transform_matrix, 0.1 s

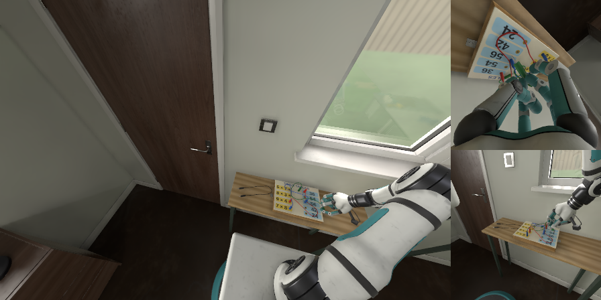R 496 -248 160, 10 50 -86, 26 82 51, 12, tips 0 28 100, 23 -7 147, 7 1 141, -7 0 141, -23 -8 147. Base. Camera 19 204 1017, 65 17 -74, 25 -97 0
matrix: -0.960 0.261 0.100 0.496 0.275 0.819 0.503 -0.248 0.050 0.511 -0.858 0.160; gripper: 0.012; thumb: 0.000 0.028 0.100; index: 0.023 -0.007 0.147; middle: 0.007 0.001 0.141; ring: -0.007 0.000 0.141; little: -0.023 -0.008 0.147
base: 0.000 0.000 0.000

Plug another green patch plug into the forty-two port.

matrix: -0.940 0.289 0.182 0.496 0.338 0.712 0.615 -0.237 0.048 0.640 -0.767 0.158; gripper: 0.014; thumb: 0.000 0.027 0.099; middle: -0.008 -0.002 0.132; ring: 0.008 -0.003 0.132; little: -0.023 -0.007 0.147
